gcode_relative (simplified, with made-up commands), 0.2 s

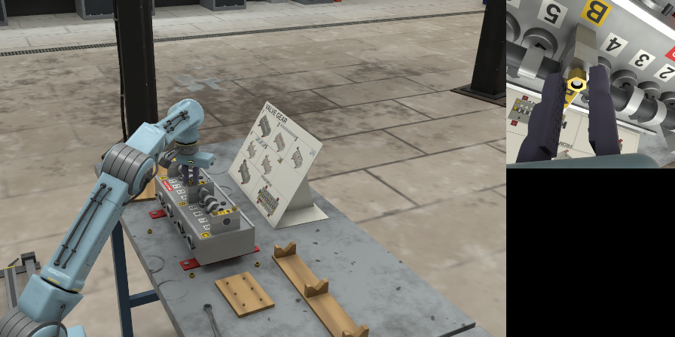R 543 386 184, -1 -1 -100, -67 74 0, 20. Base. Camera 83 -1005 922, 39 81 -43, 90 -43 1

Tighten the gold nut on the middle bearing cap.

G91 G1 X-2.1 Y-3.2 Z-0.2 A0.3 B0.3 C22.2 S20.2
